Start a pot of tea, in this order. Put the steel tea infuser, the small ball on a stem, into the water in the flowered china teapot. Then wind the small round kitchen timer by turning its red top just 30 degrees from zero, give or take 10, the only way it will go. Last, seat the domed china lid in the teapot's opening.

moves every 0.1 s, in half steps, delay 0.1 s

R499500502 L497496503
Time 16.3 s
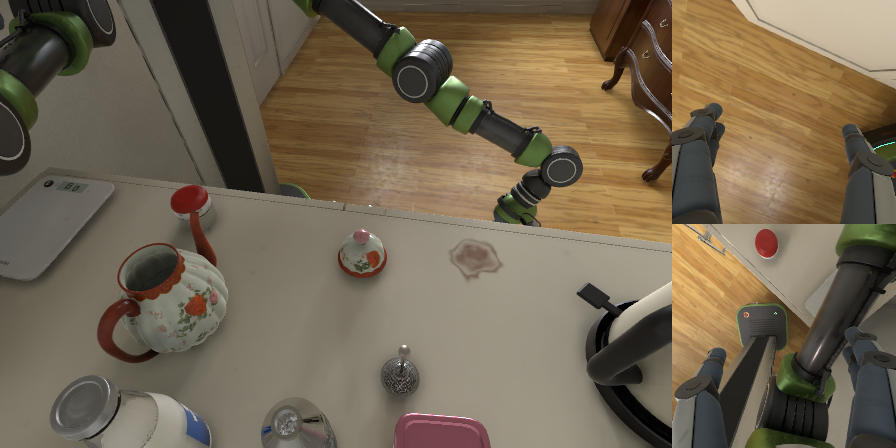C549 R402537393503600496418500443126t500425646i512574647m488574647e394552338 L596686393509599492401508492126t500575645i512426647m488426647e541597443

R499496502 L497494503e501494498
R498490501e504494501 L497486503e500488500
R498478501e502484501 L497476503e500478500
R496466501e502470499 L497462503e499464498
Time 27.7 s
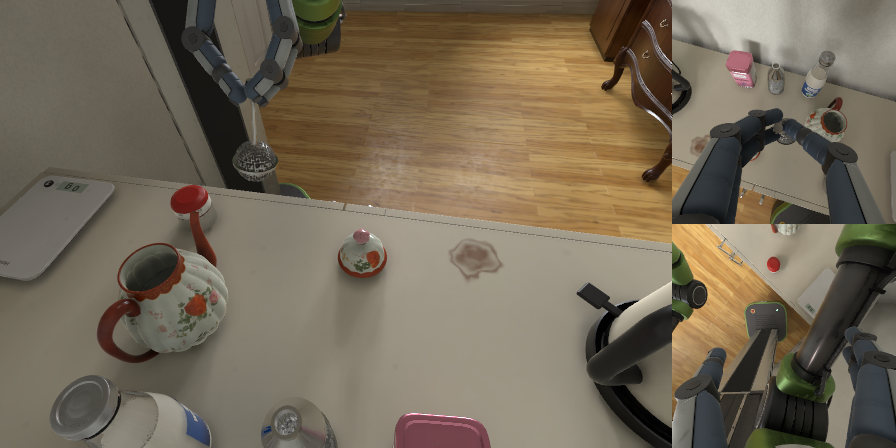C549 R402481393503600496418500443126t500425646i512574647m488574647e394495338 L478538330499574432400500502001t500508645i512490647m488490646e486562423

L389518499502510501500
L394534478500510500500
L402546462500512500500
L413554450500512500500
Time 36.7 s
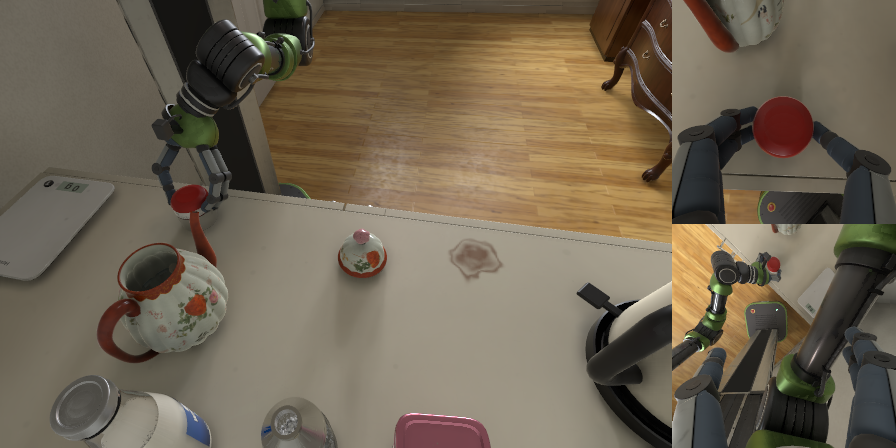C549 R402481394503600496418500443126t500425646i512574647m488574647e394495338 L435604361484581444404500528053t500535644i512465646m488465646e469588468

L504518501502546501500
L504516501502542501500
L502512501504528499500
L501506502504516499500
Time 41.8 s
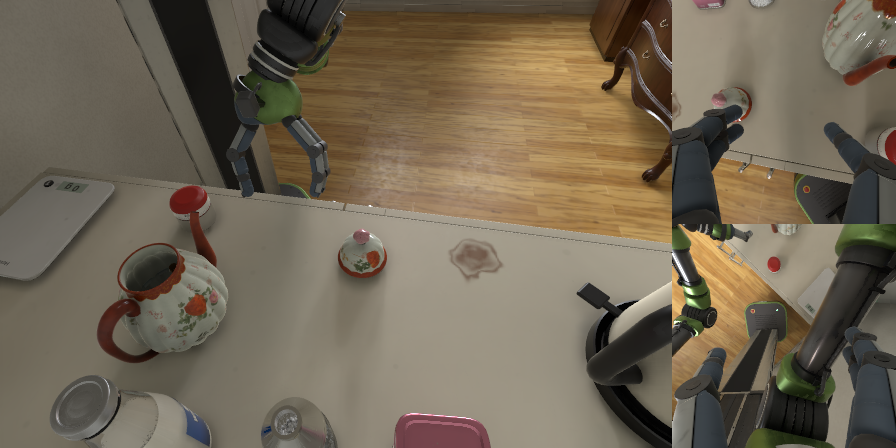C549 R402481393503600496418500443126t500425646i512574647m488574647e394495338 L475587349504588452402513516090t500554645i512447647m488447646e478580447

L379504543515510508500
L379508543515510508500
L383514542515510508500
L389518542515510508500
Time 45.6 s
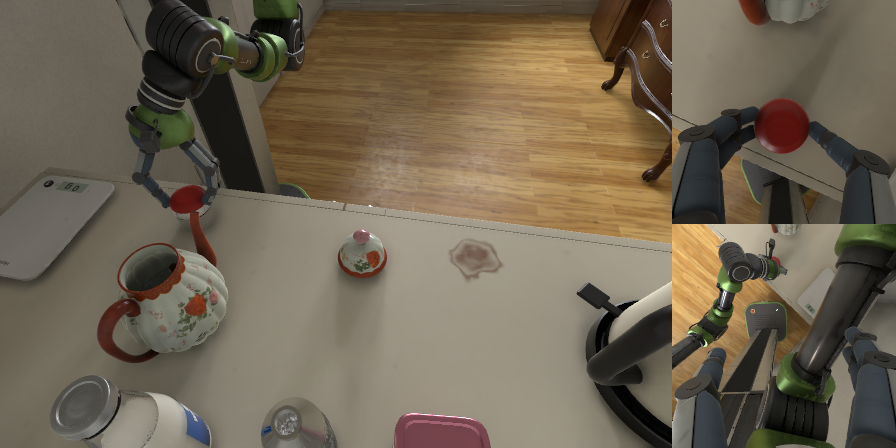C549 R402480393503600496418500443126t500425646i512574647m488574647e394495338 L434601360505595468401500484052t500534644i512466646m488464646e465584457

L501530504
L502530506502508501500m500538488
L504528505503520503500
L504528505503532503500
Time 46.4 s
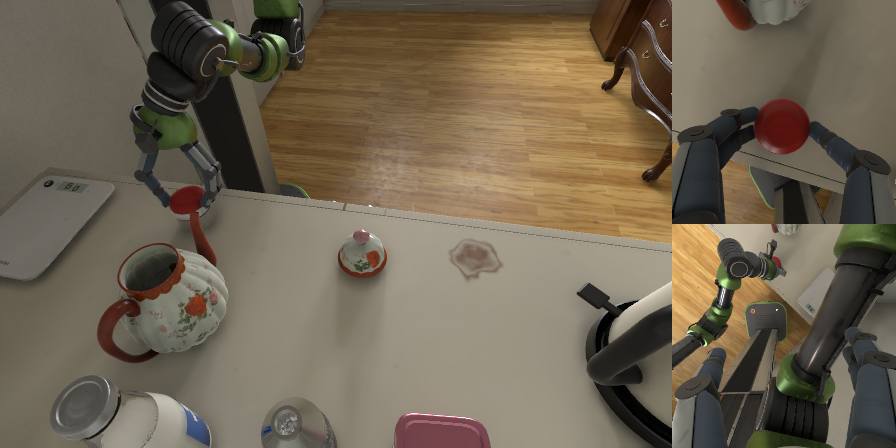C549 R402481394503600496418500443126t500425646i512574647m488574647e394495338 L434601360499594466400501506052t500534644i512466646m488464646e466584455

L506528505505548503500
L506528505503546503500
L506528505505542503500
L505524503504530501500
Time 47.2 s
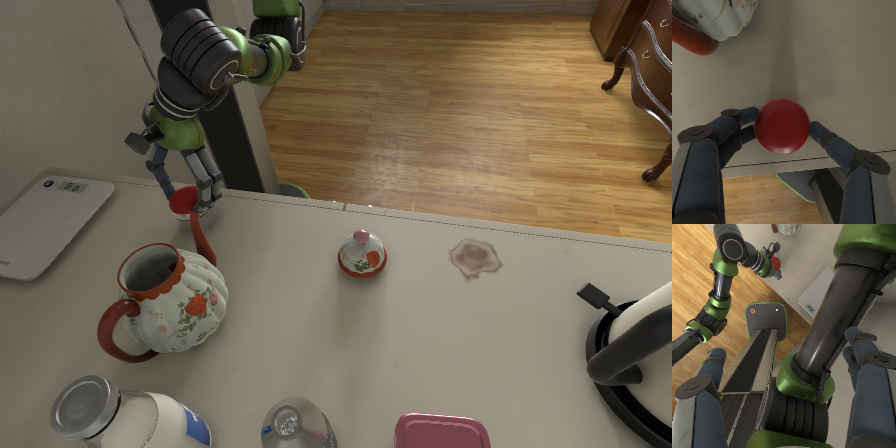C549 R402481393503600496418500443126t500425646i512574647m488574647e394495338 L434601360488594469408501540052t500534644i512466646m488465646e467581449

hold
hold
Lt500465487i500528492m500529492
L501504504t500488498i500510499m500510499
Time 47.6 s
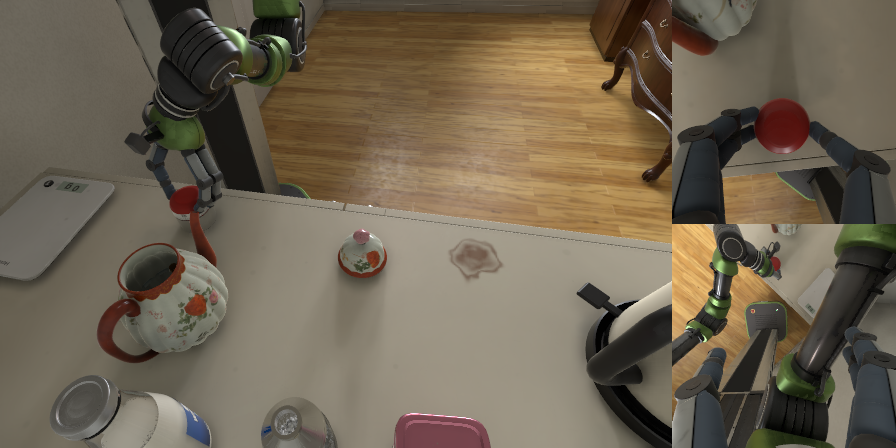C549 R402480393503600496418500443126t500425646i512574647m488574647e394495338 L434601360488595470408501540052t500534644i512466646m488464646e467581449

Lt500501500i500499500m500499500
L501502504t500502500i500498500m500498500
L503500503t500502500i500497500m500497500
L503492503t500503500i500496500m500496500
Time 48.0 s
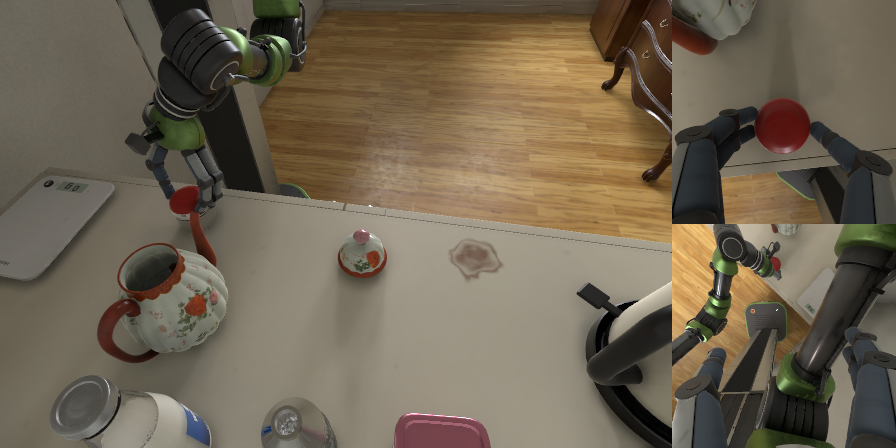C549 R402480393503600496418500443126t500425646i512574647m488574647e394495338 L434601360488595470408501540057t500537644i512463646m488462646e467581449

L501474504t500506500i500494500m500494500
L506454500498500501500t500507501m500496500
L531442493494496500500t500505501m500498500
L562442484491490496500t500502501
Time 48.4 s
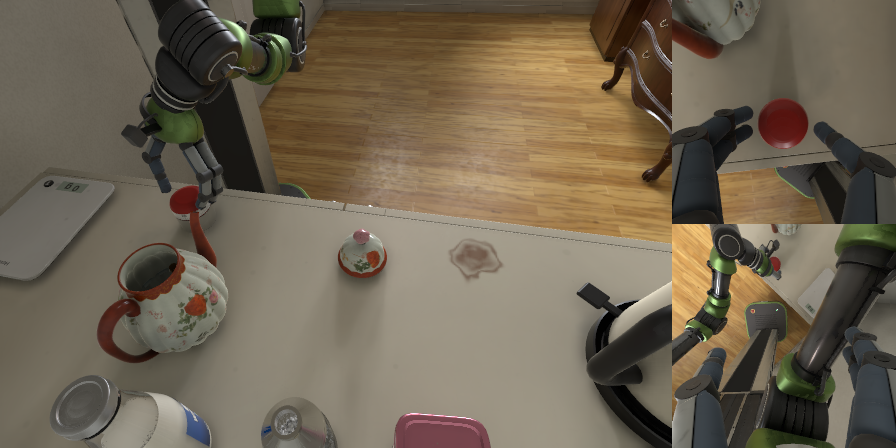C549 R402480393503600496418500443126t500425646i512574647m488574647e394495338 L435597360487595470408500540068t500543645i512458646m488457646e467581448

L595450475486486496500
L616462471483484492500
L630474467481482493500
L634482466481482493500
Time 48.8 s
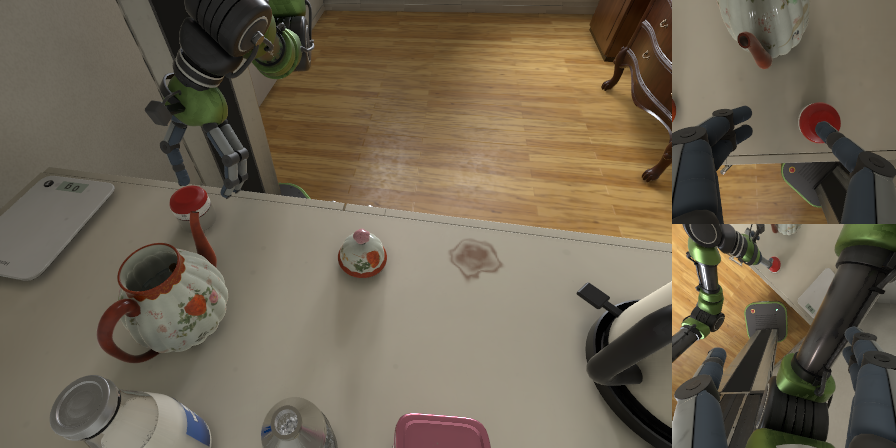C549 R402480393503600496418500443126t500425646i512574647m488574647e394495338 L453589354493592461405507532070t500544645i512457646m488457646e472580446

L635488463481482493500
L635492463483482490500
L635498463483482490500
L635504463481482491500
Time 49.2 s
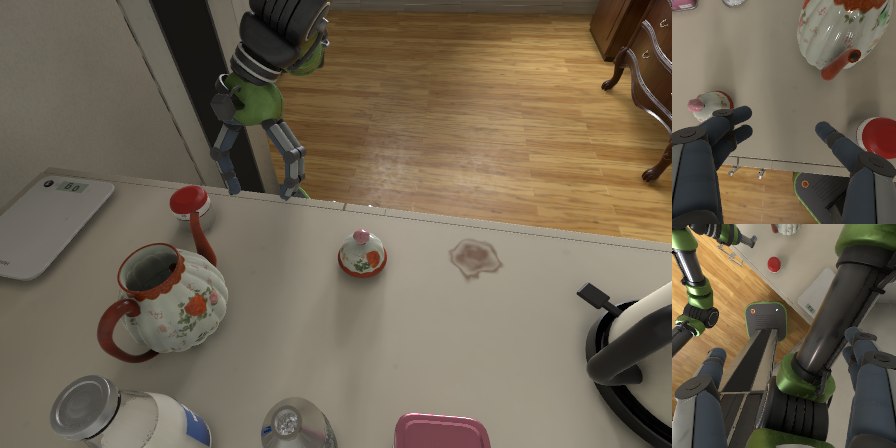C549 R402480393503600496418500443126t500425646i512574647m488574647e394495338 L473587348500588453403512522070t500544645i512457646m488457646e477579445

L633510464481482493500
L628516467481484493500
L609518473486486494500
L586520480488488493500
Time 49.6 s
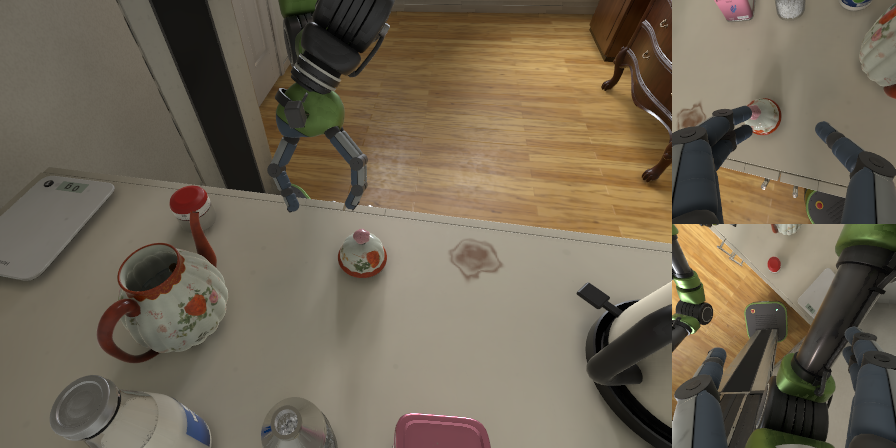C549 R402480393503600496418500443126t500425646i512574647m488574647e394495338 L495589342509583444402518511069t500544645i512457646m488457646e484578445

L553514489
hold
hold
hold
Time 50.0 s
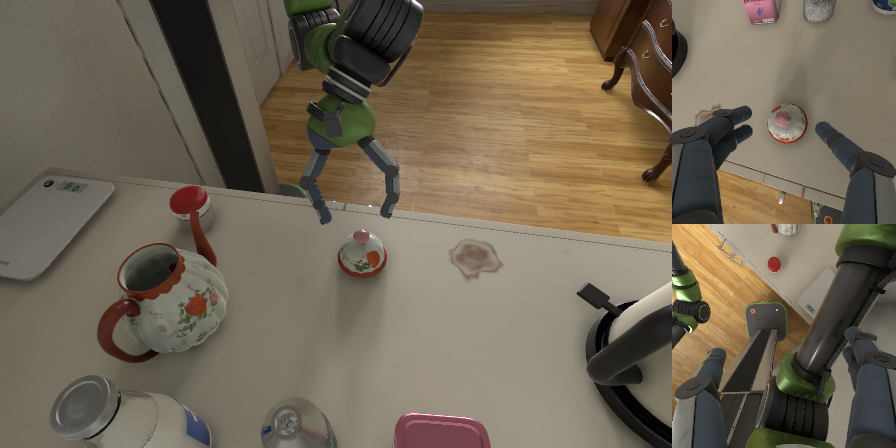C549 R402480393503600496418500443126t500425646i512574647m488574647e394495338 L503591340513580442402520507069t500544645i512457646m488457646e487578446

L501498502
hold
L500502500t500495500i500506500m500505500
L501512496498500501500
L500520492t500495500m500505500
L502524491t500495500i500505500m500505500
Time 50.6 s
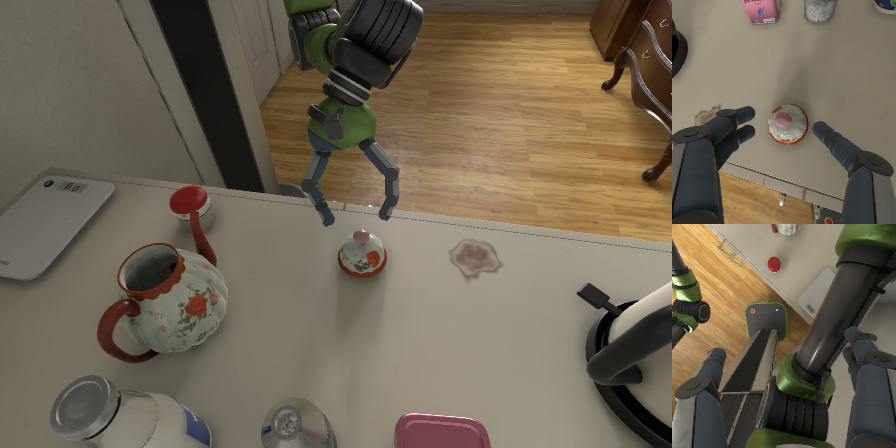C549 R402480393503600496418500443126t500425646i512574647m488574647e394495338 L504592339513580441402521506062t500540645i512462646m488461646e487578446

L502522491t500495500i500505500m500505500
L502520493t500495500m500505500
L501518496t500495500i500505500m500505500
L501516496t500495500m500505500
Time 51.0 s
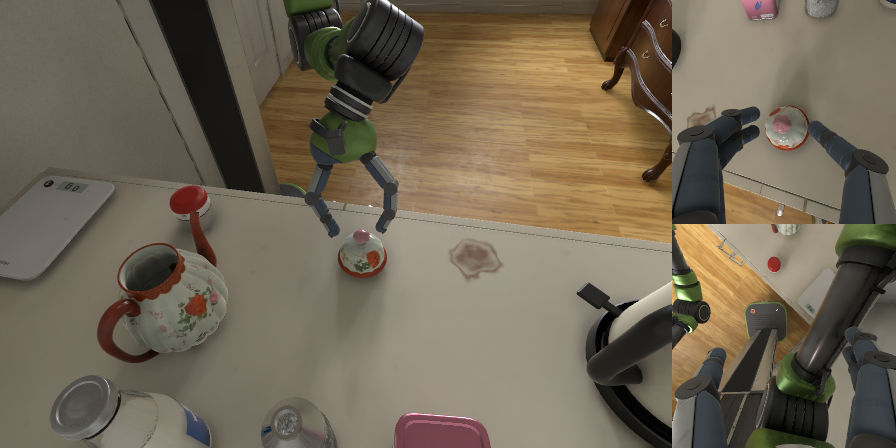C549 R402480393503600496418500443126t500425646i512574647m488574647e394495338 L504596337513580441402520506052t500535645i512466646m488466646e487578446

L501514498t500495500i500504500m500505500
L501512498t500495500i500504500m500505500
L502508499t500495500i500504500m500505500
L502506499t500495500i500504500m500505500
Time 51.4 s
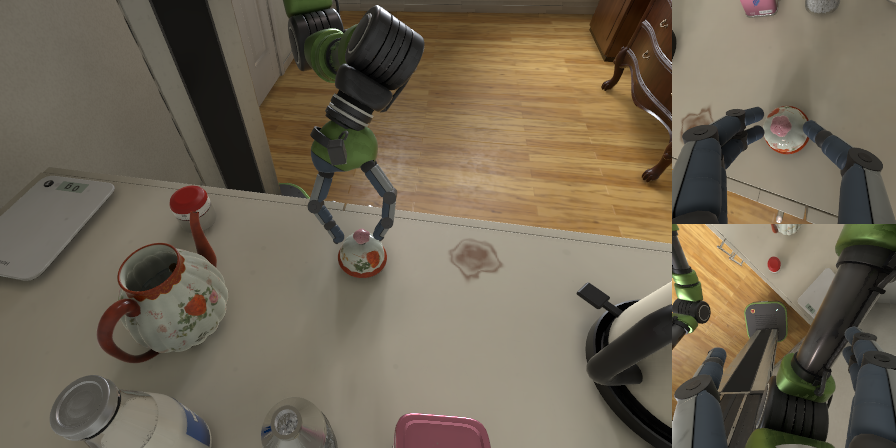C549 R402480393503600496418500443126t500425646i512574647m488574647e394495338 L504599336513580441402520506041t500529645i512471646m488472646e487578446

Lt500495500i500504500m500505500
L501502502t500495500i500504500m500505500
Lt500495500i500504500m500505500
Lt500495500i500504500m500505500
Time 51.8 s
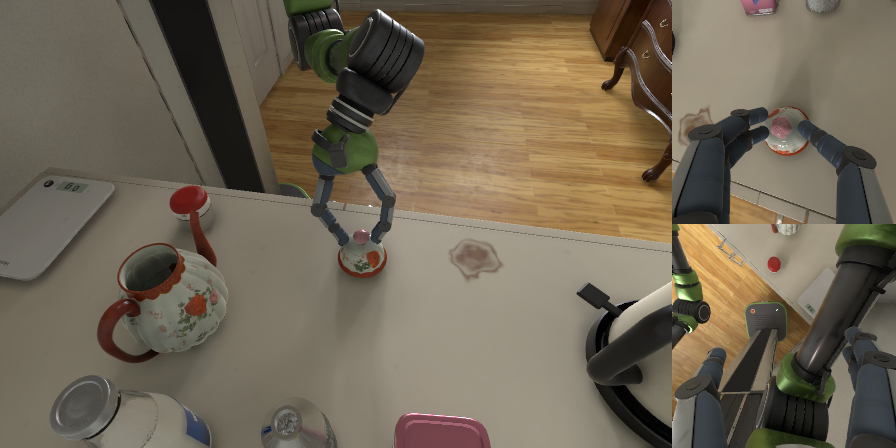C549 R402480393503600496418500443126t500425646i512574647m488574647e394495338 L504600336513580441402520506029t500523645i512476646m488478646e487578446

Lt500495500i500504500m500505500
Lt500495500i500504500m500505500
Lt500495500m500505500
Lt500495500i500504501m500505500
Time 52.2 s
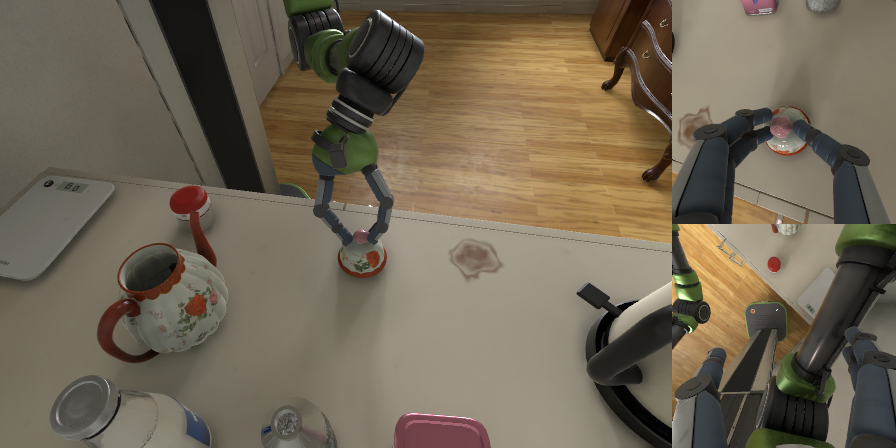C549 R402480393503600496418500443126t500425646i512574647m488574647e394495338 L504600336513580441402520506018t500517645i512480646m488483647e487578446

Lt500495500m500502500
Lt500499500i500504501m500500499
Li500505500
Li500506500
L499488502t500496499i500502499m500502500
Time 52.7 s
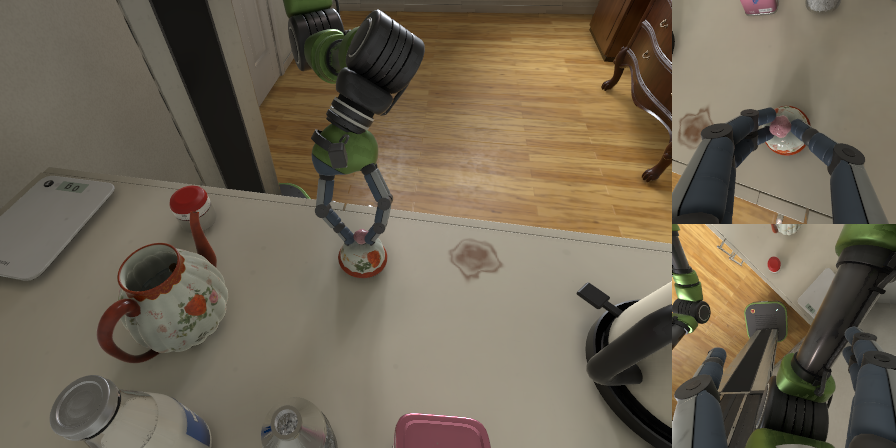C549 R402480393503600496418500443126t500425646i512574647m488574647e394495338 L504600336513580441402520506015t500515646i512483647m488482647e487578446

L499466502t500491497i500505498m500506499
L494438500500504500500t500487495i500507497m500509498
L486412496500506500500i500508497m500509497
L471396492500508500500t500488495i500509496m500510496
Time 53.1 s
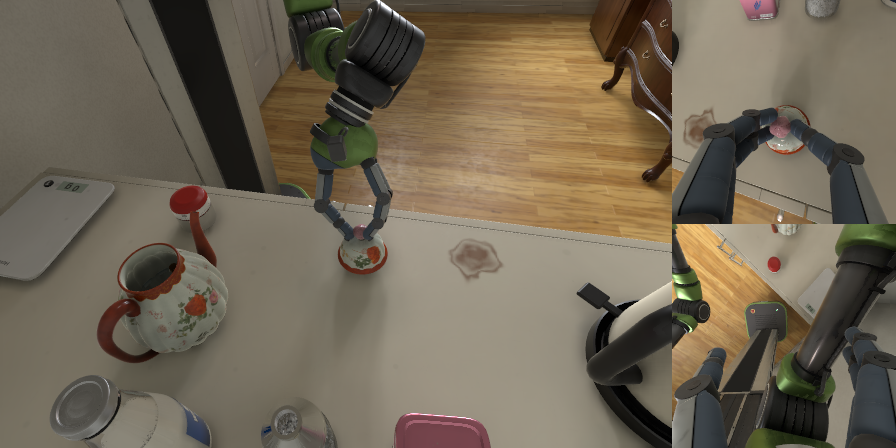C549 R402481393503600496418500443126t500425646i512574647m488574647e394495338 L504594336512580441402520507013t500513645i512485647m488483647e487577443

L454390486500510500500t500487495i500510496m500512496
L438394480500510500500t500486494i500511496m500513496
L422402476500512500500m500513495
L411414472500512500500
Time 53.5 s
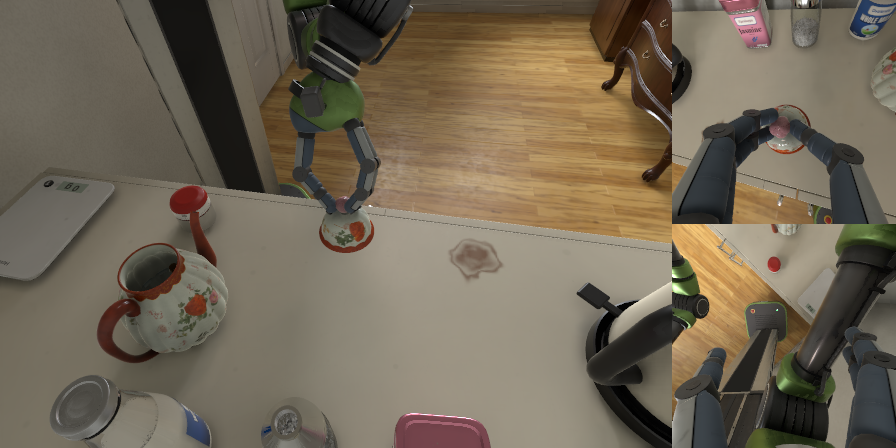C549 R402480393503600496418500443126t500425646i512574647m488574647e394495338 L497579334510580440403520512012t500513645i512485646m488483647e487573437

L401424468500512500500
L394436466500510500500
L390448465500510500500
L386458464498512501500
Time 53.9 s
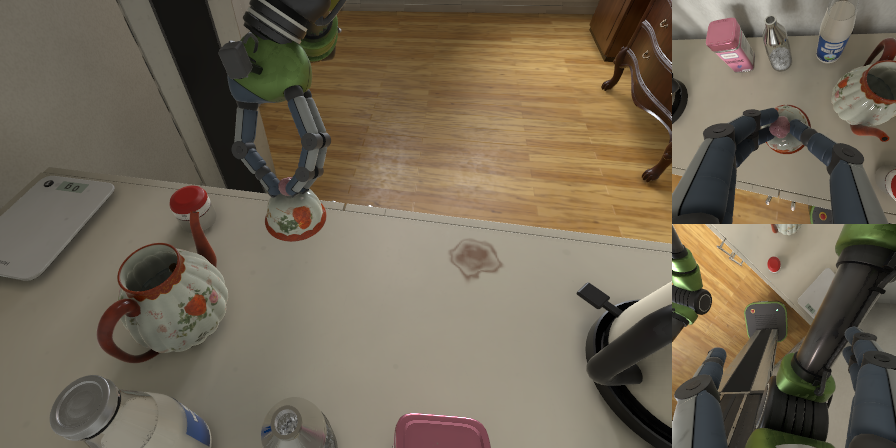C549 R402481393503600496418500443126t500425646i512574647m488574647e394495338 L482566328506580440404521518011t500513645i512485646m488484647e483567428

L383468463498512501500
L385480462498512501500
L388490464500510500500
L399502469500510500500
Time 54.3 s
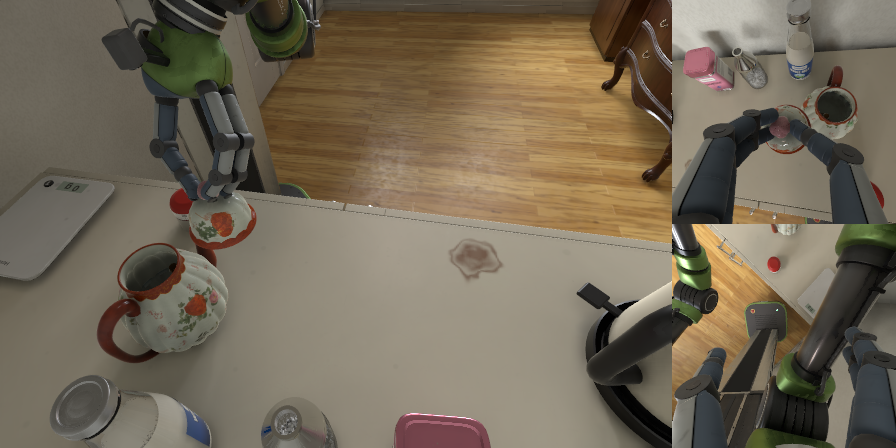C549 R402481393503600496418500443126t500425646i512574647m488574647e394495338 L463560321502580440405521524011t500513645i512485646m488484647e475562422

L418508474
L443510483498506501500
L469506492
hold
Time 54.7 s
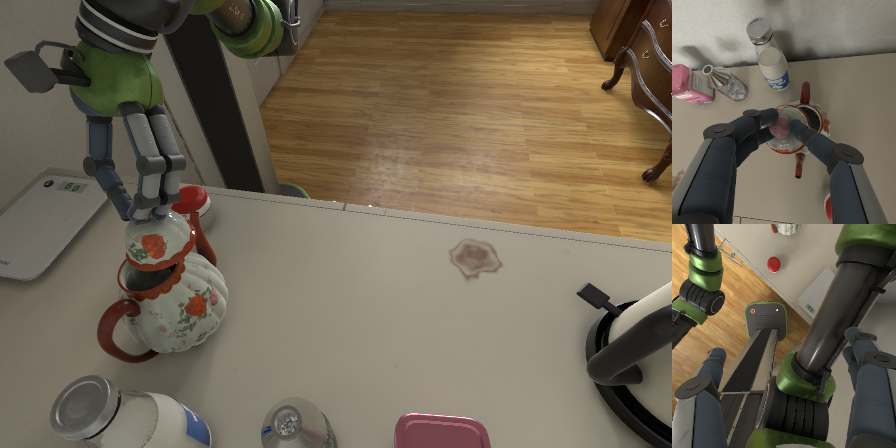C549 R401481393503600496418500443126t500425646i512574647m488574647e394495338 L448561316500580440406521528011t500513645i512485646m488484647e468558418

hold
L501498504
hold
L499498502
L488504501
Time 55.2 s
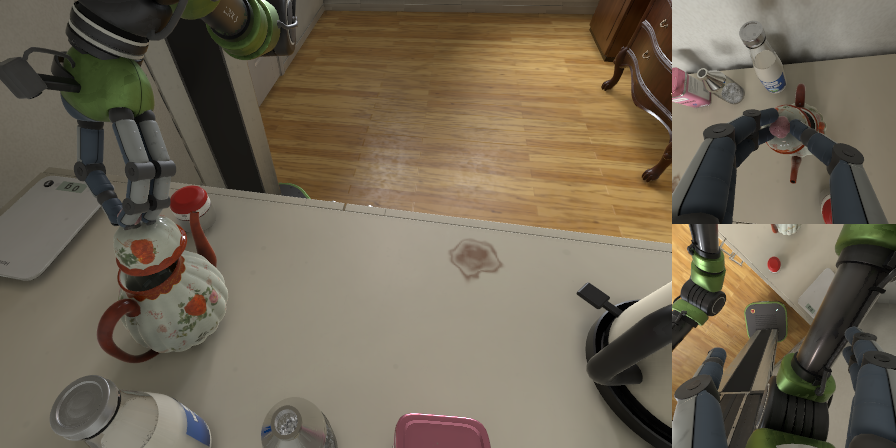C549 R402481393503600496418500443126t500425646i512574647m488574647e394495338 L446562315499580439407521529011t500513645i512485646m488484647e468558418

L477512500
L475520501
L479526500
L488526501
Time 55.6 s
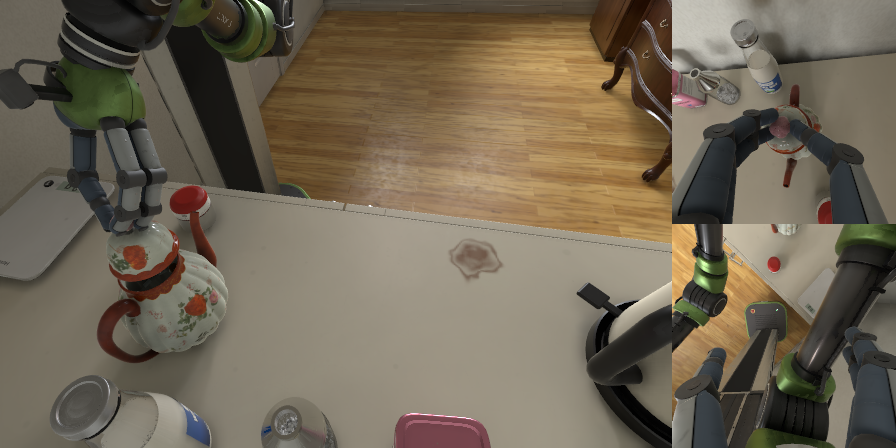C549 R402481393503600496418500443126t500425646i512574647m488574647e394495338 L443564315499580439407521529011t500513645i512485646m488484647e466559419

L495524504
L499520504
L501518504
L501512504
